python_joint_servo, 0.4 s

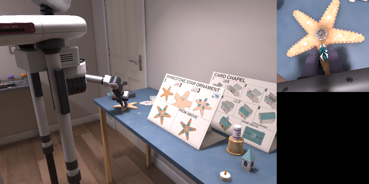R joints -86 89 105 134 134 76 -88, 660 177 34, 46 28 -84, 53 -85 0, 19. Torso joints 624. Base. Camera -177 -952 555, 62 72 -30, 75 -66 -4
arm.servo_j([-1.501, 1.562, 1.828, 2.335, 2.336, 1.332, -1.529])
arm.gripper.move(0.019)
torso.move(0.624)
base.move(0.000, 0.000, 0.000)

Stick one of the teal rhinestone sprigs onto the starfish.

arm.servo_j([-1.497, 1.557, 1.835, 2.331, 2.341, 1.331, -1.531])
arm.gripper.move(0.030)
